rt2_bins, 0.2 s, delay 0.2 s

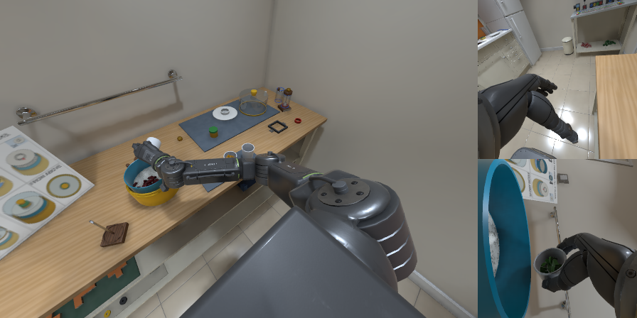R 650 -63 159, 83 -28 -48, 53 65 54, 50, tips 13 7 105, 20 70 105, 5 69 105, -8 36 47, -18 35 43. L 340 361 151, 36 20 -91, 59 -81 5, 81, tips 13 10 103, 18 -89 104, 3 -90 105, -11 -90 102, -24 -88 86. Base. Head -40 49. Camera 114 -50 589, 50 -43 -75, -64 -77 0

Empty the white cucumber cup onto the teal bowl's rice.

0 126 130 127 111 115 129 143 128 128 128 128 128 128 128 128 128 128 128 128 128 128 128 128 128 128 128 128 128 0 128 128 128 128 128 128 128 128 128 128 128 128 128 128 128 128 128 128 128 128
